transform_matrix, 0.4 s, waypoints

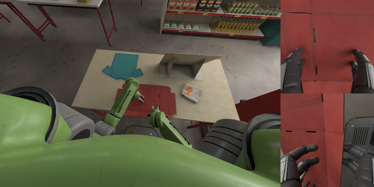R 269 -78 34, 34 0 -94, -94 -1 -34, 44, tips 18 -29 131, 18 31 131, -18 32 131, -18 -29 131. L 378 87 19, 0 -2 -100, 1 -100 2, 126, tips 19 74 146, 18 -73 147, -18 -74 147, -18 75 146. Base. Camera 90 6 772, 42 5 -91, 11 -99 0
right matrix: 0.007 -0.940 0.341 0.269 -1.000 -0.007 -0.001 -0.078 0.003 -0.341 -0.940 0.034; gripper: 0.044; thumb: 0.018 -0.029 0.131; index: 0.018 0.031 0.131; middle: -0.018 0.032 0.131; ring: -0.018 -0.029 0.131
left matrix: 1.000 0.006 0.004 0.378 0.006 -1.000 -0.016 0.087 0.004 0.016 -1.000 0.019; gripper: 0.126; thumb: 0.019 0.074 0.146; index: 0.018 -0.073 0.147; middle: -0.018 -0.074 0.147; ring: -0.018 0.075 0.146
base: 0.000 0.000 0.000

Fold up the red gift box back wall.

right matrix: 0.000 -0.959 0.283 0.285 -1.000 -0.001 -0.001 -0.077 0.001 -0.283 -0.959 0.043; gripper: 0.028; index: 0.018 0.025 0.129; middle: -0.018 0.025 0.128
left matrix: 1.000 -0.001 0.001 0.375 -0.001 -1.000 0.002 0.088 0.001 -0.002 -1.000 0.013; thumb: 0.019 0.072 0.147; index: 0.018 -0.074 0.147; middle: -0.018 -0.071 0.148; ring: -0.018 0.070 0.148
